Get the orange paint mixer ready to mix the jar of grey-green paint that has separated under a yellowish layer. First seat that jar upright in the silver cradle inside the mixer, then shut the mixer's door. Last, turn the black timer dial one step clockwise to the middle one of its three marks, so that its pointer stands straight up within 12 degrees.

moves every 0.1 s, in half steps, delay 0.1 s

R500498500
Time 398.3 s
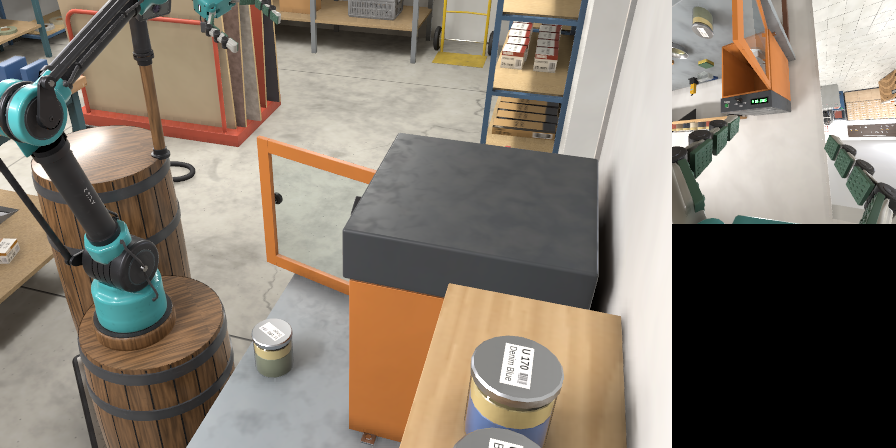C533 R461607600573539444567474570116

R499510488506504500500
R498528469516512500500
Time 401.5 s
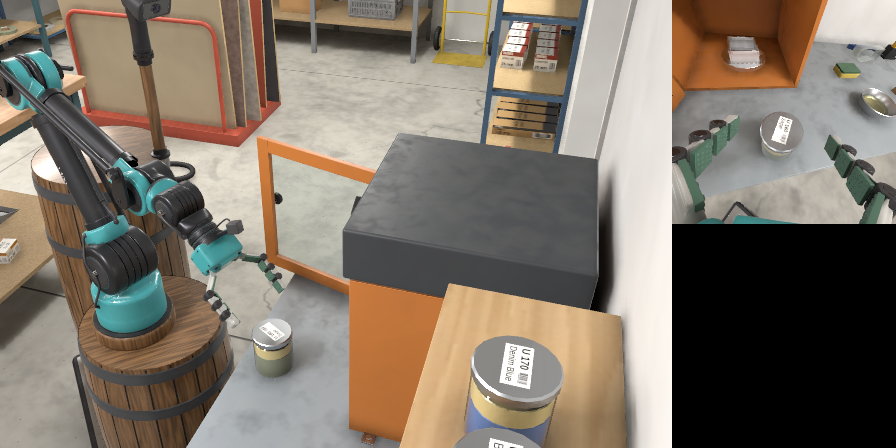C533 R464704491562561451437500422116

R500498502
hold
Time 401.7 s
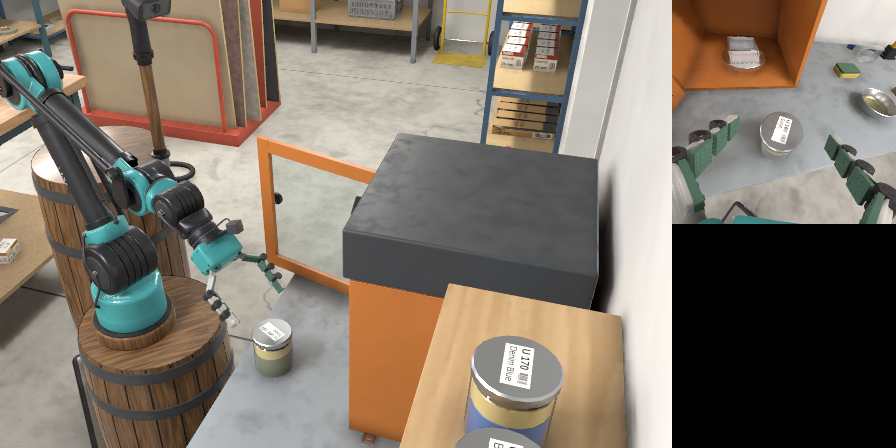C533 R465704491562562451438500422116

R500498502
R500496502
hold
R500498502
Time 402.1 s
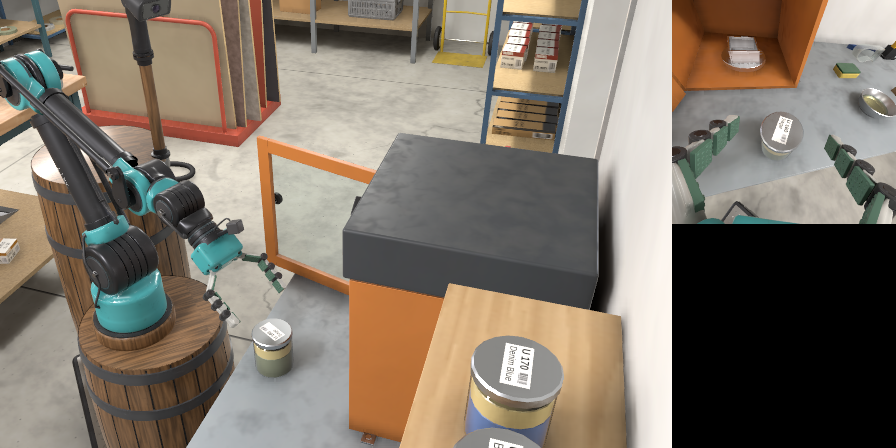C533 R465704491562562451438500422116

hold
hold
R509524494500500500497
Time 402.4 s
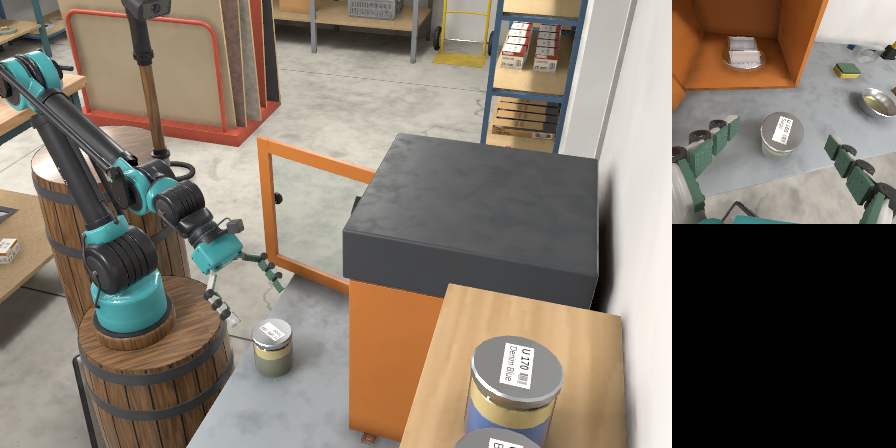C533 R465704492562562451438500422116

R517552485500500500492
R522566480
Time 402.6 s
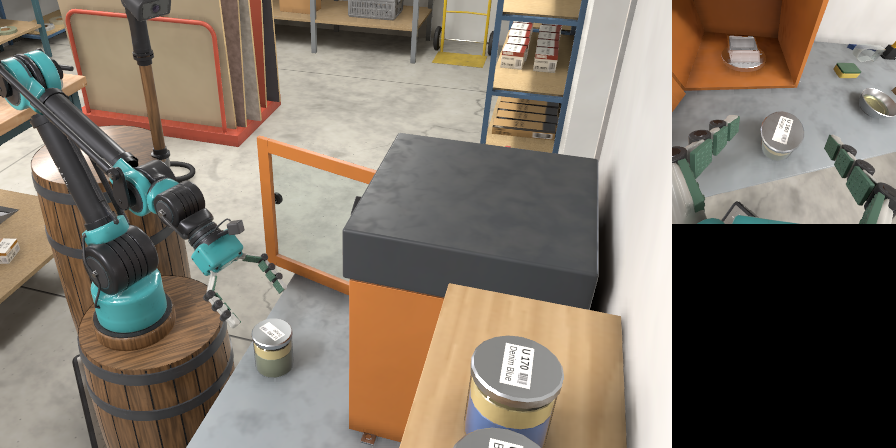C533 R466708490562561451438500422116

R520566480500500500486
R517554485
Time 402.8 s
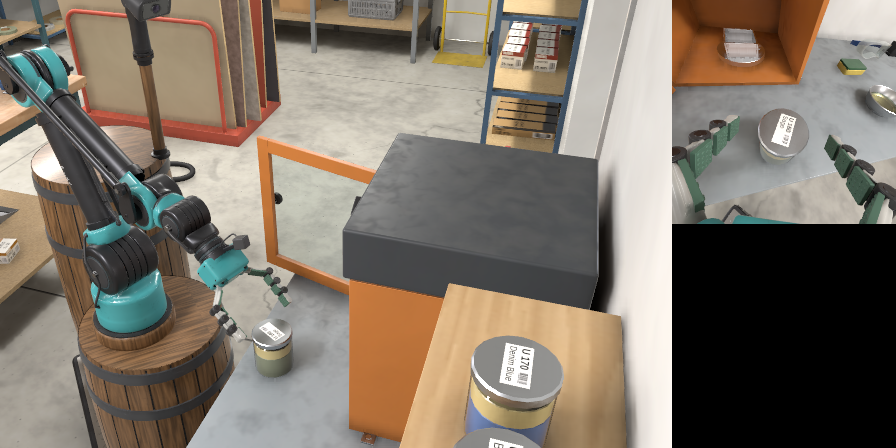C533 R468715488562561450438500422113

R512538491
R505520495
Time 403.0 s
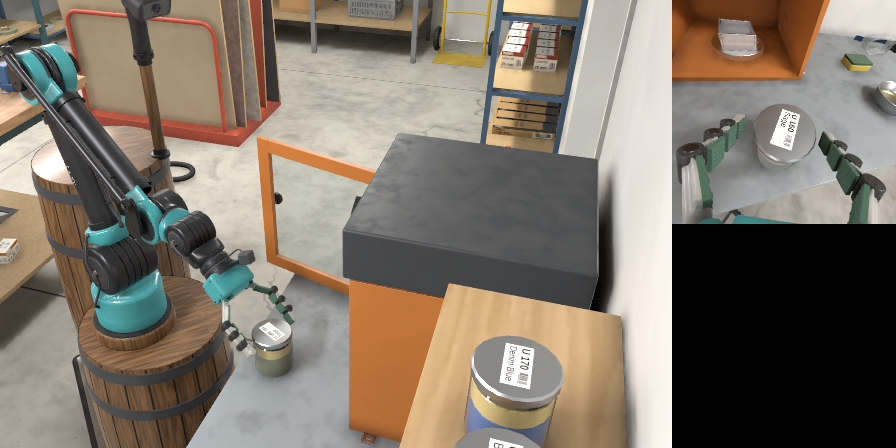C533 R470721487562561450438500422102

hold
hold
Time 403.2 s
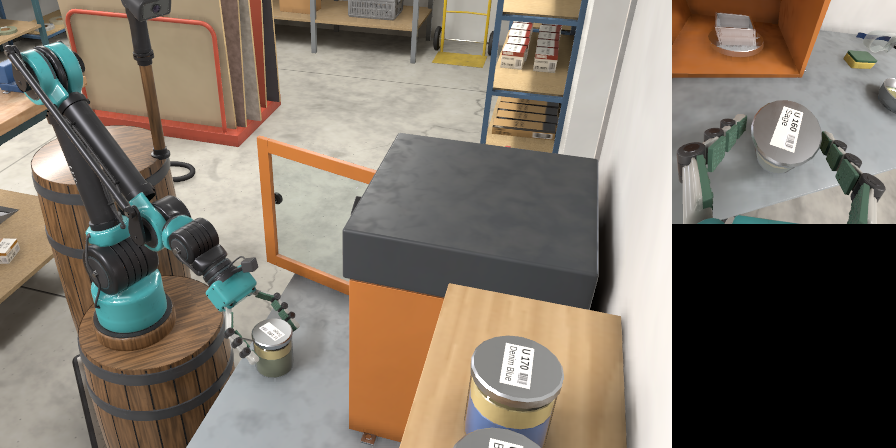C533 R471723486562561450438500422102

R499498502500500502460
R500498502500500500460
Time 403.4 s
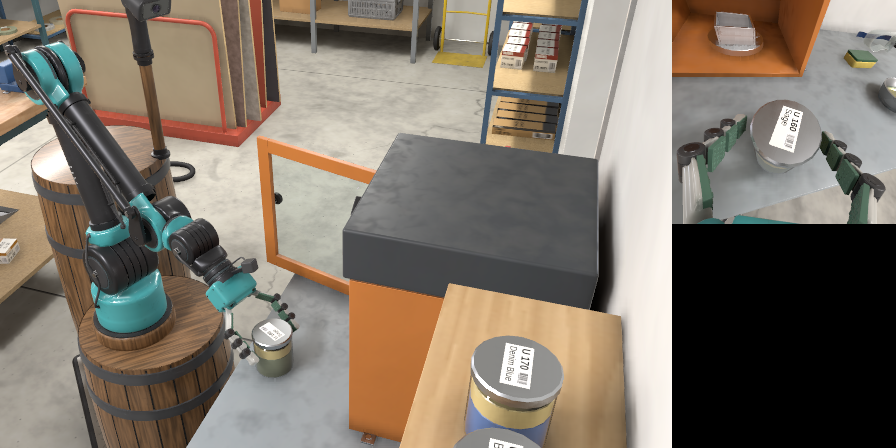C533 R470723486562561451438500422102

R500498502500500500460
hold
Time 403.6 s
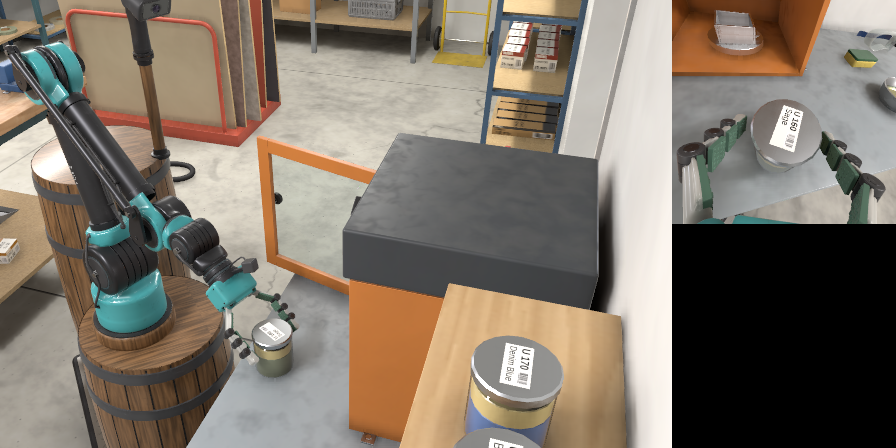C533 R471723486562561451438500422101

R498498500500500500460
R500496500500500500460
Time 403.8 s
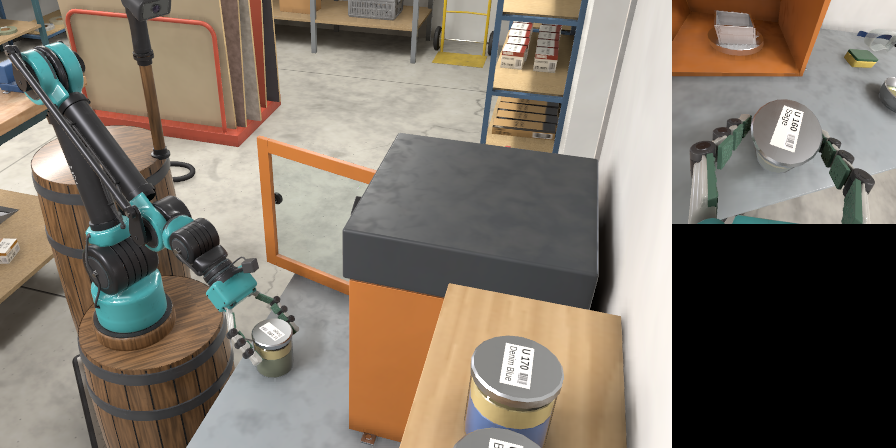C533 R470723486561562451438500422080

R500498502500500500460
R500498502500500500490
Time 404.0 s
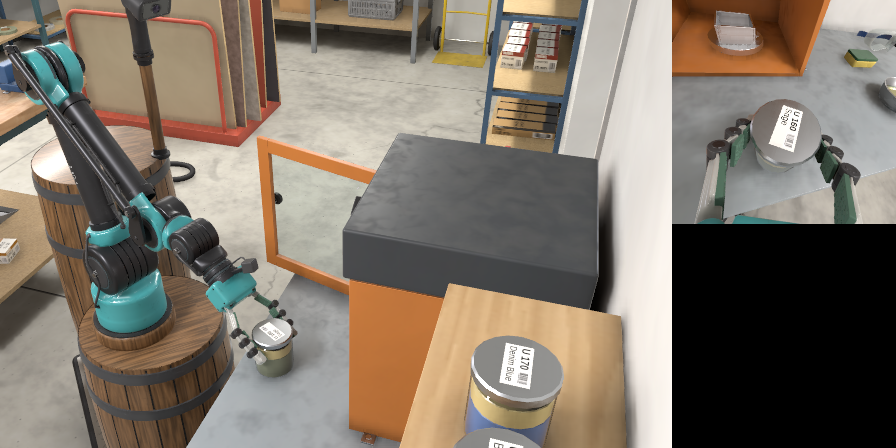C533 R471723486561562451438500422076

R498498500500500500490
R498498500500500500490
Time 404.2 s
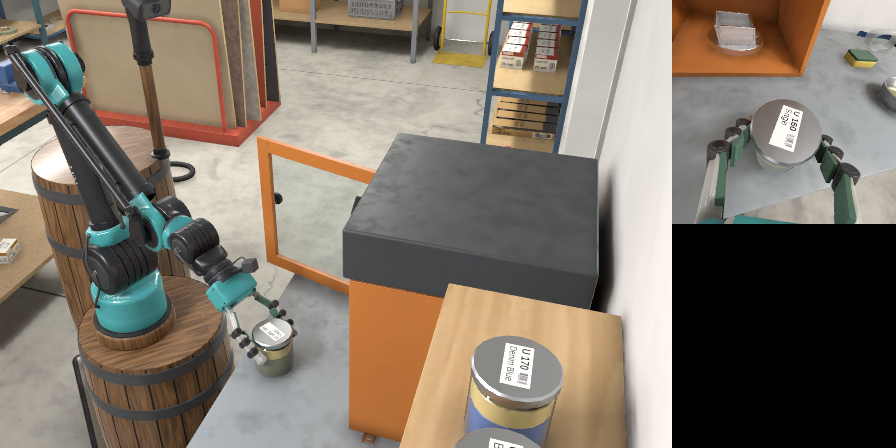C533 R470723486562561451438500422076

hold
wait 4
R502472501
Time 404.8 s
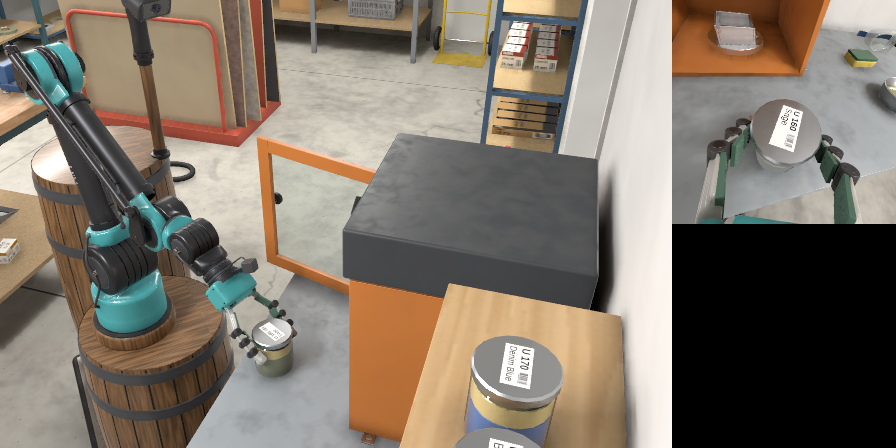C533 R470723486562562451438500422076

R506444500
R518420499
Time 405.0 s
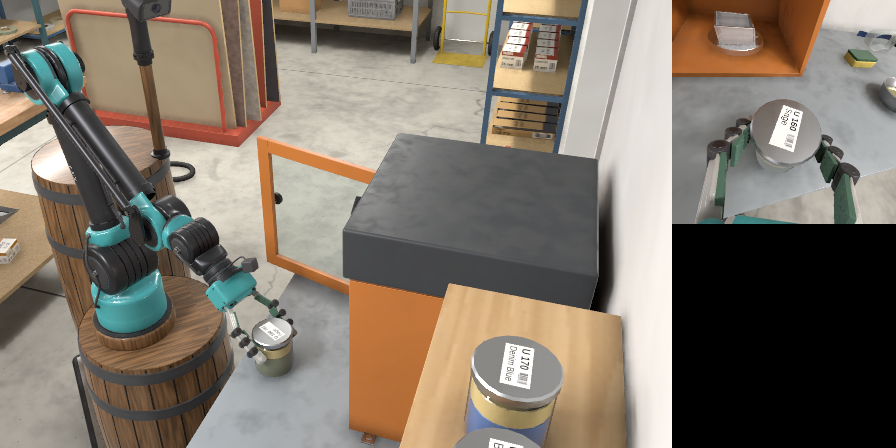C533 R471719486561562451437500422076

R534410497
R556418494500498498500
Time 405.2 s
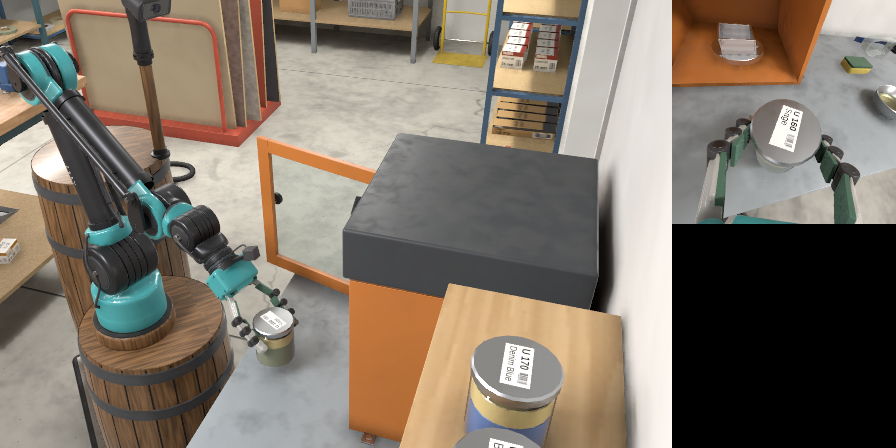C533 R473711486561562451437500422076

R576436489500494498500
R592458487498492499500
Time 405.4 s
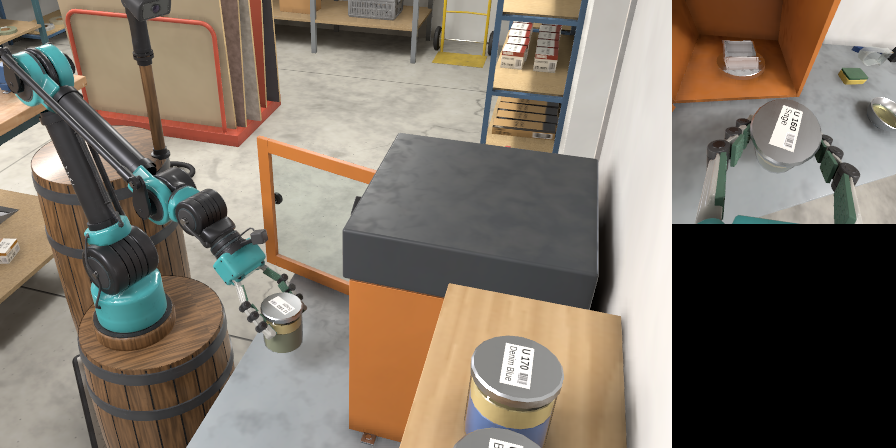C533 R480703485562562452438500421076

R600476487498490499500
R602490488500488498500
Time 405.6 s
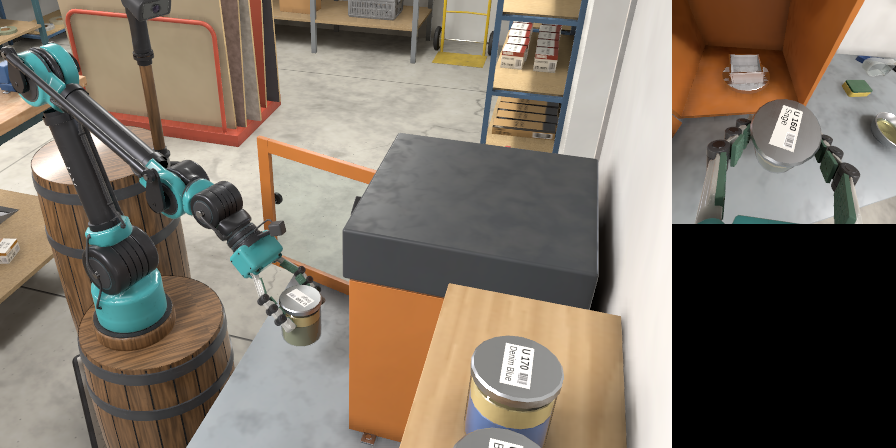C533 R490699483563562453441499420076

R602496488501486498500
R600496489500486500500
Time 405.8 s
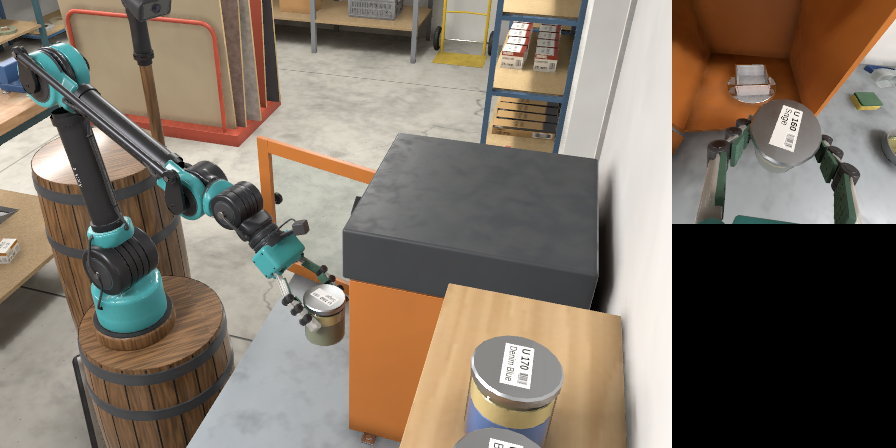C533 R502699482565562456444500417076

R600496489500486500500
R602498488500488498500
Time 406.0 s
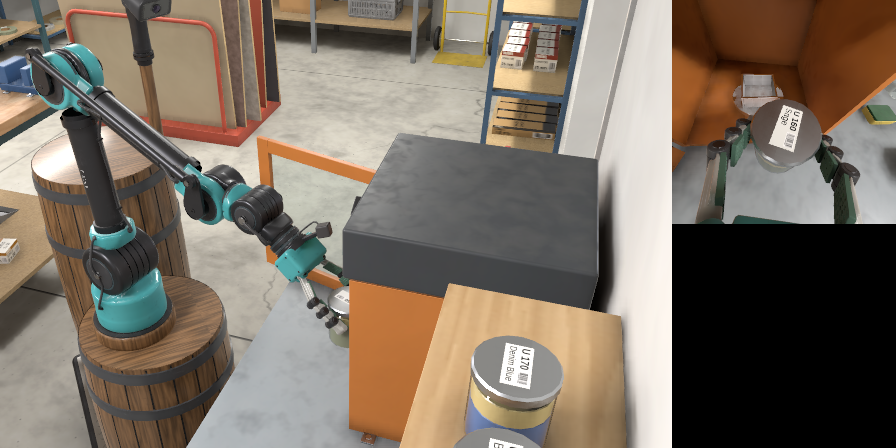C533 R513699481567562459448500414076

R602500486500490498500
R600502487500492500500
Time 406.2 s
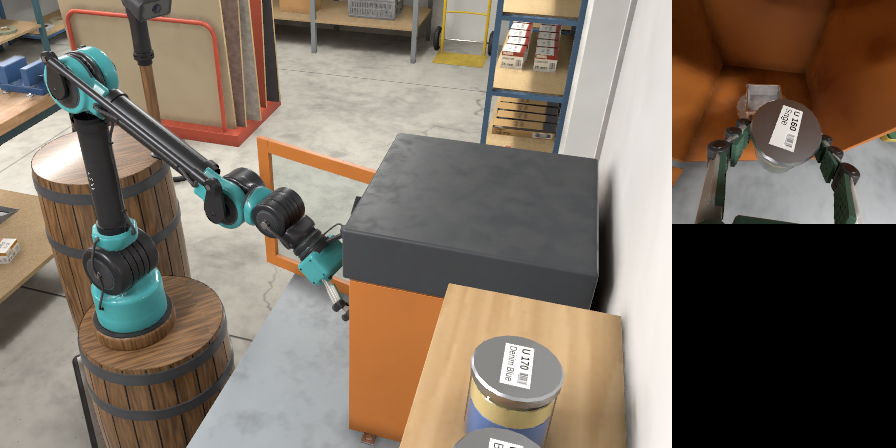C533 R524699479569562462452500412076

R598506487500494500500
R594508488500496498500
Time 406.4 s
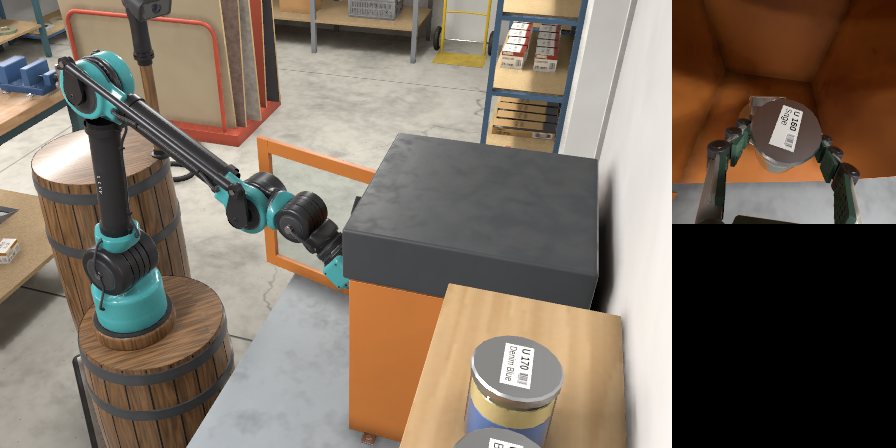C533 R535700478570562464454500411076

R586508490
R566504491
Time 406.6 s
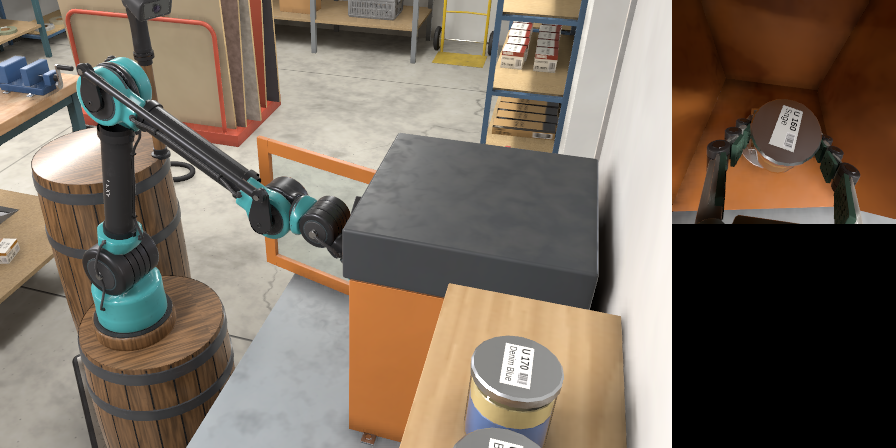C533 R546701476570562465455500411076

R542500493
R518498497
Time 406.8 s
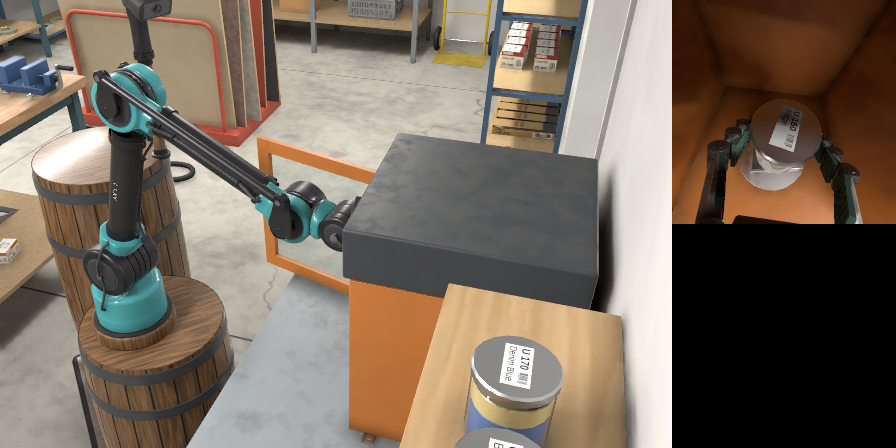C533 R552702475570562465455500411076

R502496501
hold
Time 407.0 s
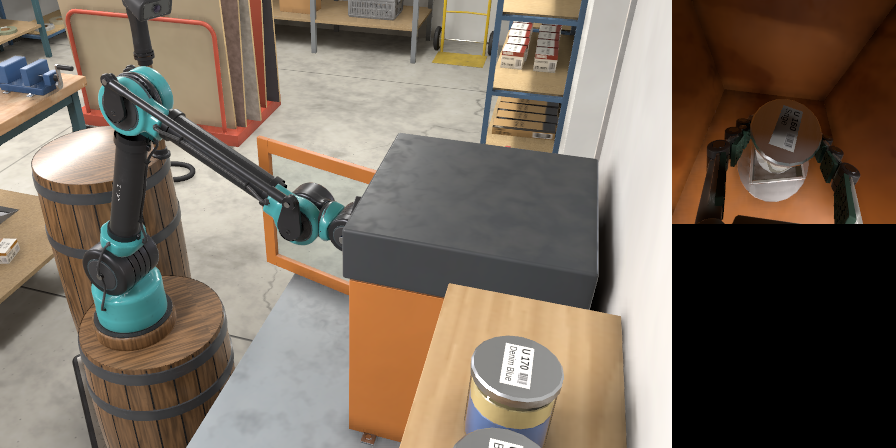C533 R554702475570562465455500410076

R496494501
hold
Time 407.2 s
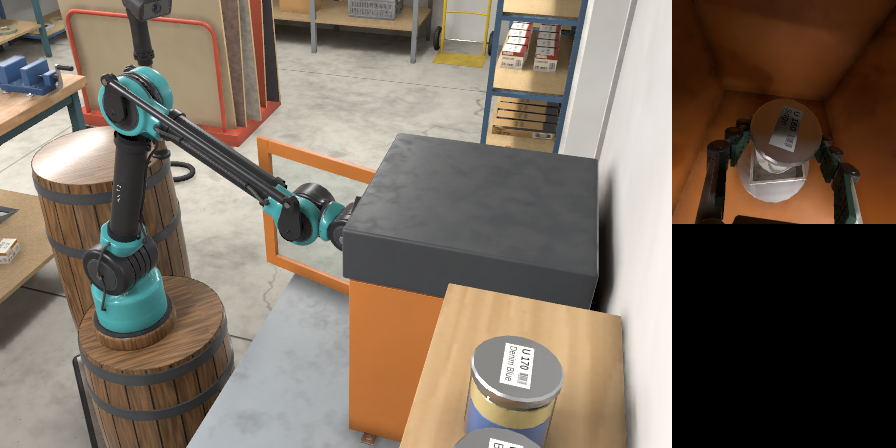C533 R554702475571562465455500410076

hold
R494494501
R494492500
hold
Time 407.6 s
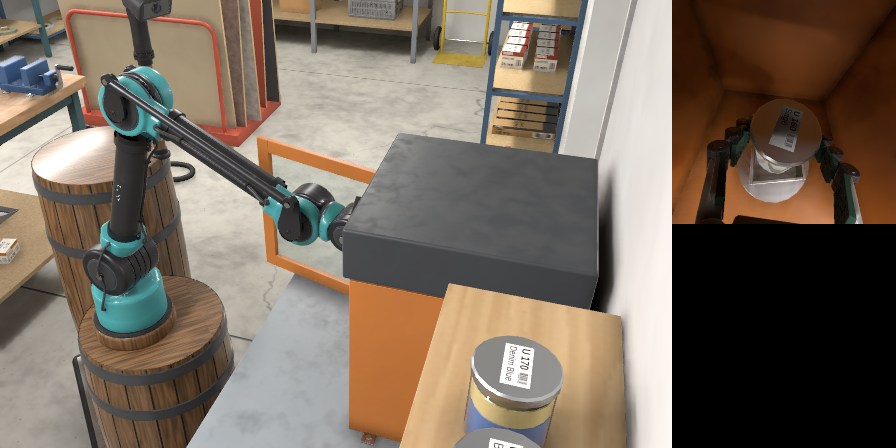C533 R554702475571562465455500410076

R496494501
hold
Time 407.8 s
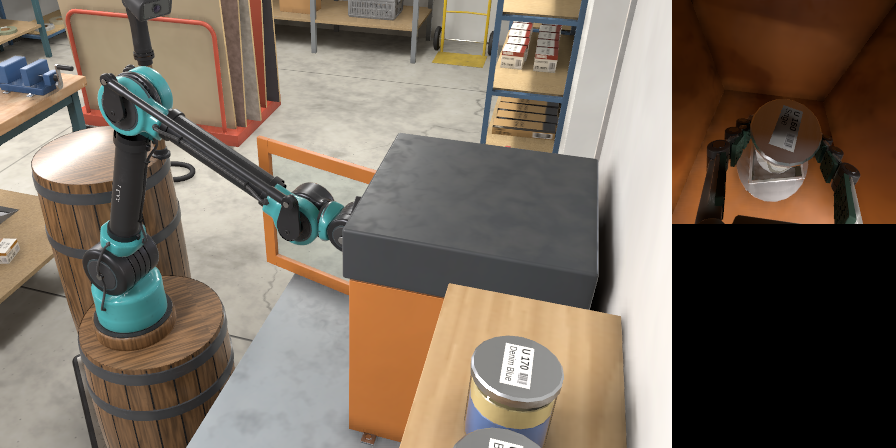C533 R554702475571562465455500410076

hold
R497504503
R495516503
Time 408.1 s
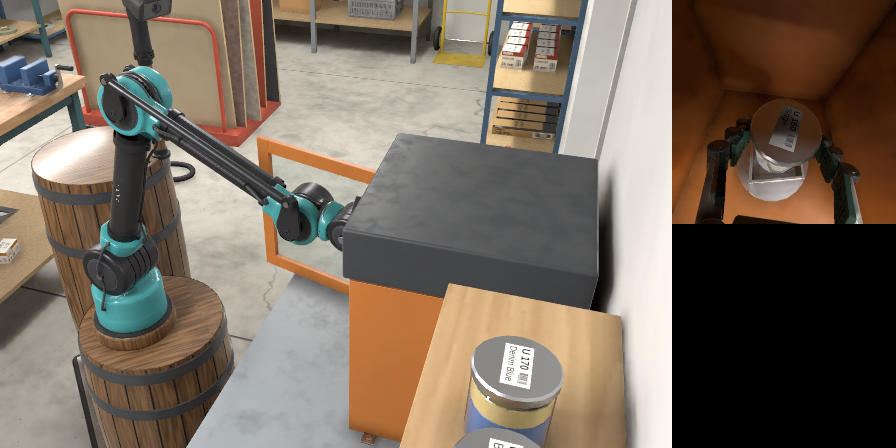C533 R554703475571562465455500410076

R495524503
R496528501
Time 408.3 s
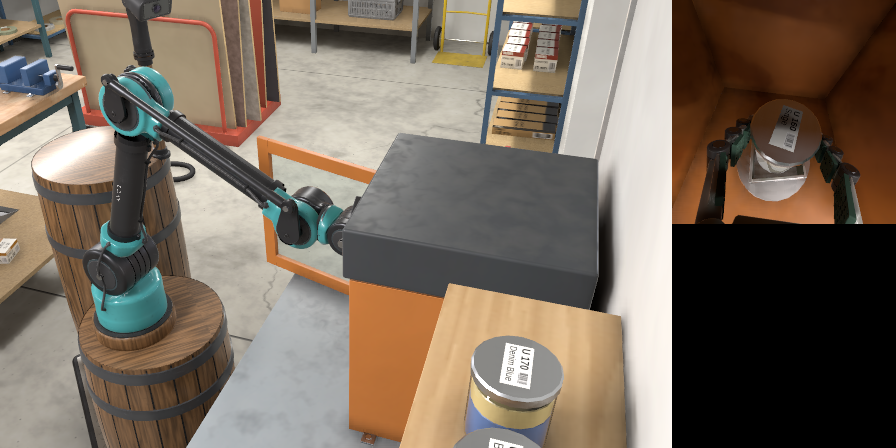C533 R553706475571561465455500410076

R498530500
R498530500
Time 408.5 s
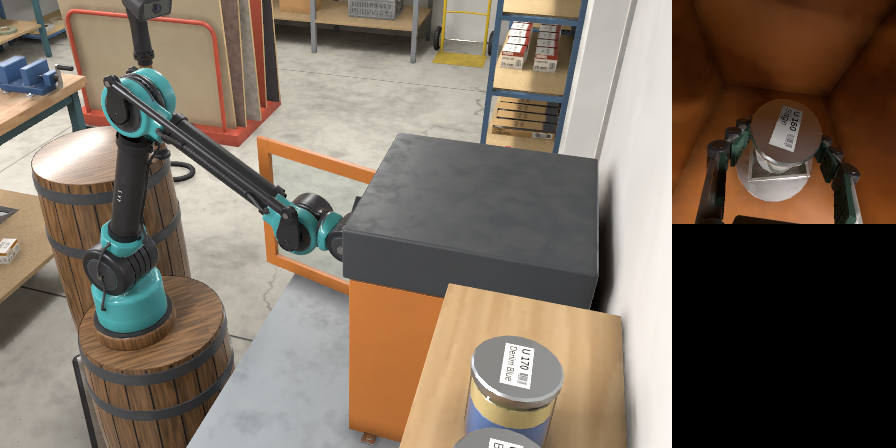C533 R553710475571561465455500410076

R496526501
R496522501
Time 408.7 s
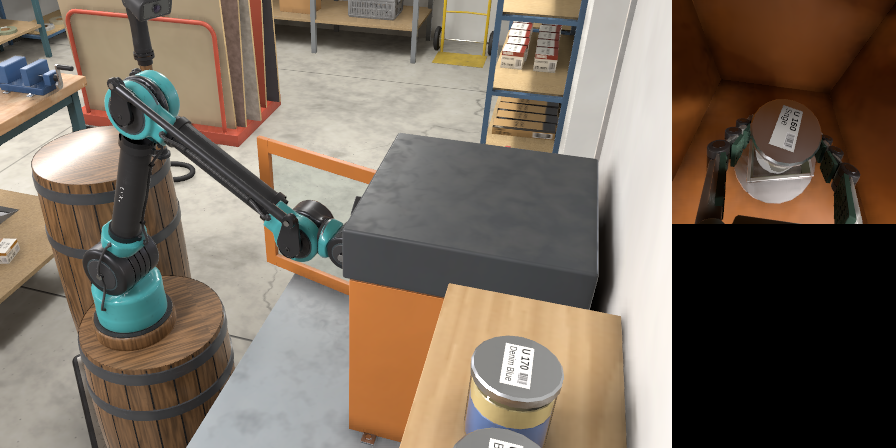C533 R553713475571561465455500410076

R496510501
hold
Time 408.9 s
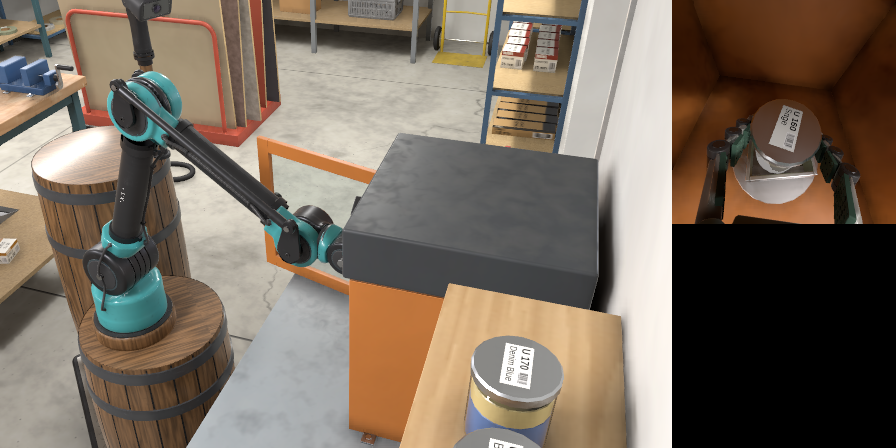C533 R553715475571561465455500410076

hold
R499498502500500500526
R499496502
hold
